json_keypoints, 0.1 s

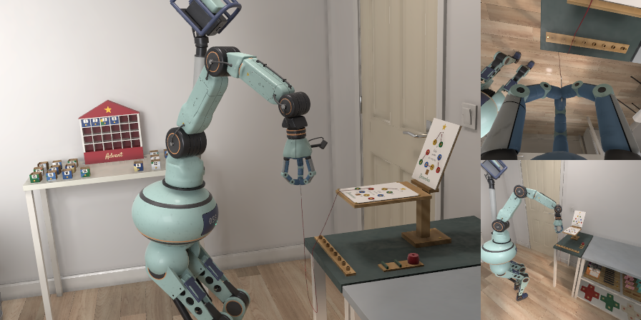R 468 -246 1011, 3 -1 -100, 13 -99 2, 0, tips 0 -6 132, 7 4 133, -6 2 133. Base. Camera 901 -1901 1517, -34 91 -24, 94 34 -7
{"arm": {"points": [464.6, -243.9, 1131.2, 466.6, -235.8, 1011.1, 469.2, -255.6, 1011.5], "thumb": [0.0, -5.9, 132.1], "index": [7.0, 3.7, 132.6], "middle": [-5.9, 2.4, 132.6]}, "base": [0.0, 0.0, 0.000]}

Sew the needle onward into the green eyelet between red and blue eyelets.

{"arm": {"points": [464.2, -244.3, 1131.1, 466.1, -236.0, 1011.0, 468.8, -255.8, 1011.3], "thumb": [0.0, 1.0, 127.1], "index": [-3.9, -2.2, 124.5], "middle": [5.1, -2.6, 123.6]}, "base": [0.0, -0.1, 0.000]}
